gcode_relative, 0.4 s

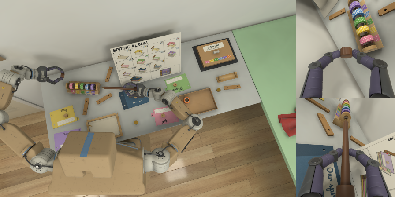R 468 -75 54, 26 89 -37, 87 -5 50, 9, tips 0 -13 145, 0 12 146. L 528 307 139, 24 -63 -74, -84 25 -48, 21, tips 0 21 145, 0 -17 145. Base. Camera 101 -214 1264, 24 -1 -97, 0 -100 1

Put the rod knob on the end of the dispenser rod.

T1 G91 G1 X0.3 Y0.0 Z-0.1 A0.0 B0.0 C0.0 S0.0
T2 G91 G1 X-24.0 Y39.5 Z-59.2 A-11.3 B14.9 C3.4 S6.2
